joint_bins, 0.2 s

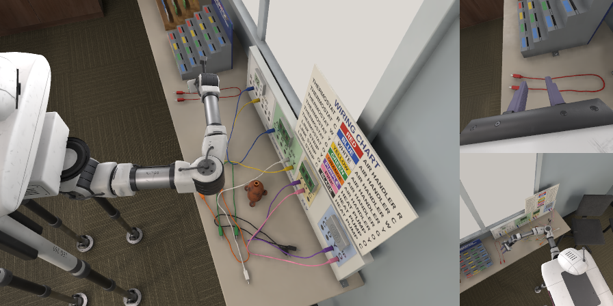R joints 12 92 -92 103 -76 44 -17, 596 471 890, -15 69 -71, 98 22 0, 36. Torso joints 569. Base. Camera 609 -462 1850, 6 52 -85, 99 -12 0

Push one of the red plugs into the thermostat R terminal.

122 118 135 120 145 146 91 83 128 128 128 128
